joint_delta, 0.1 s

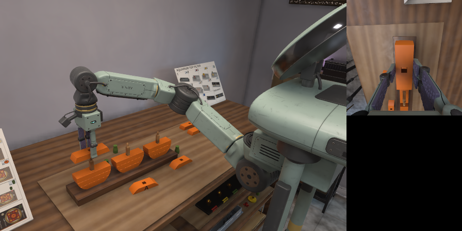R joints 3 113 -81 75 -69 104 -12, 668 344 180, 0 0 -100, 100 -3 0, 37. Torso joints 590. Base. Camera -35 686 654, 63 -66 -41, -71 -71 6

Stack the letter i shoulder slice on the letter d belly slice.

R508484492525491481509490 B500500500
